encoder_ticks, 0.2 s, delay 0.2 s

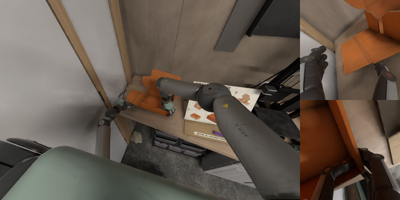R joints 85 -14 -126 46 -71 13 -96, 588 -3 42, 3 -20 -98, -35 -92 18, 1, tips 0 4 136, 23 16 147, 0 22 147, -23 8 143. L joints -3 -4 30 97 -36 -23 47, 618 343 72, 94 -9 -33, -29 -71 -64, 119, tips 0 69 145, 23 -68 147, 0 -68 147, -23 -67 147. Torso joints 921. Base. Camera 124 21 719, 62 17 -76, 26 -97 0
3013,1891,620,2571,1243,2192,953,1,0,4,136,23,16,147,0,22,147,-23,8,143,2013,2003,2391,3156,1643,1791,2583,119,0,69,145,23,-68,147,0,-68,147,-23,-67,147,921,0,0,2048

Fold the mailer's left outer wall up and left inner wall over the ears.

2995,1891,615,2562,1263,2192,949,0,0,14,131,23,-3,139,0,1,140,-23,-1,140,1995,2011,2338,3184,1702,1786,2430,118,0,68,145,23,-67,147,0,-67,147,-23,-67,147,920,0,0,2048
